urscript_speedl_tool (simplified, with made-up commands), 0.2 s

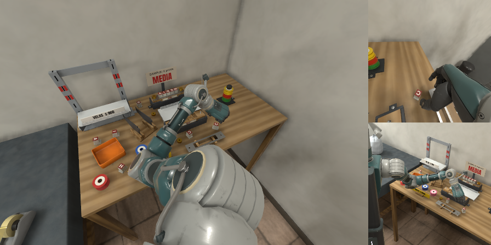R 166 527 540, 8 93 36, 97 1 -25, 36, tips 15 11 124, 16 81 125, 6 44 74, -10 40 66, -21 39 60. Base. Head -72 47. Camera 1446, 0 73 68, 100 0 0

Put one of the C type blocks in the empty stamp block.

speedl(in_tool([-0.072, 0.008, 0.144, 0.02, 0.01, 0.01]), a=5)
rq_move(190)
set_thumb([0.000, 0.024, 0.000])
set_index([0.000, 0.000, 0.000])
set_middle([0.000, 0.000, 0.000])
set_ring([0.000, 0.000, 0.000])
set_little([0.000, 0.000, 0.000])
set_base([0.000, 0.000, 0.00])
set_head([0.00, 0.00])
